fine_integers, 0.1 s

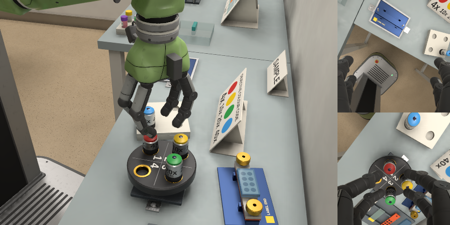R 589 -69 124, 1 0 -100, 46 89 0, 33, tips 18 -24 146, 18 25 146, -18 24 146, -18 -24 146. L 326 199 222, 21 0 -98, 69 -71 15, 126, tips 18 74 147, 18 -74 147, -18 -74 147, -18 74 147. Camera 827 -467 481, -39 70 -60, 87 49 2
58905,-6904,12391,7412,30456,14,3279,1801,-2414,14602,1842,2465,14645,-1842,2411,14642,-1842,-2389,14620,32607,19913,22194,28160,11576,3065,12610,1841,7401,14657,1842,-7410,14652,-1842,-7410,14652,-1842,7409,14653

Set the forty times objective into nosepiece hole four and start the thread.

57255,-4958,12020,-39,31359,33,3310,1797,-2412,14607,1842,2416,14618,-1842,2461,14620,-1842,-2418,14604,32595,19902,22205,28157,11573,3089,12610,1841,7402,14656,1842,-7410,14652,-1842,-7410,14652,-1842,7410,14652
